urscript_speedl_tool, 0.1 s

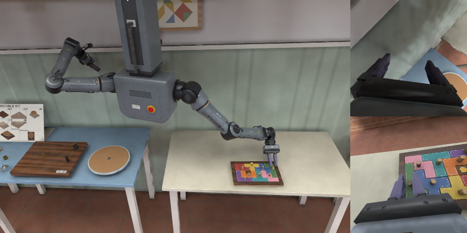R 556 1272 1317, 0 62 -79, -100 0 0, 23. L -604 733 1819, 39 77 50, 49 29 -82, 94. Base. Camera 1333, -3 55 83, 100 6 0

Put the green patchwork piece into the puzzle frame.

speedl(in_tool([0.149, 0.006, -0.125, 0.00, 0.00, 0.00]), a=5) # right
rq_move(85) # right
speedl(in_tool([0.000, 0.000, 0.000, 0.00, 0.00, 0.00]), a=5) # left
rq_move(0) # left
set_base([0.000, 0.000, 0.00])
